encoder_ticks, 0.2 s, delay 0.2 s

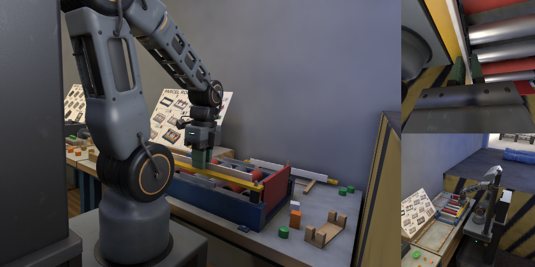R joints 0 -22 145 0 58 -90, 277 0 113, 0 0 -100, 100 0 0, 16. Torso joints 434. Base. Camera -223 -362 299, 79 59 -17, 60 -80 6
2047,1793,3696,2045,2706,1027,16,434,0,0,2048

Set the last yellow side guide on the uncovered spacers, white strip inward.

2059,1800,3640,2047,2754,1014,30,434,0,0,2048
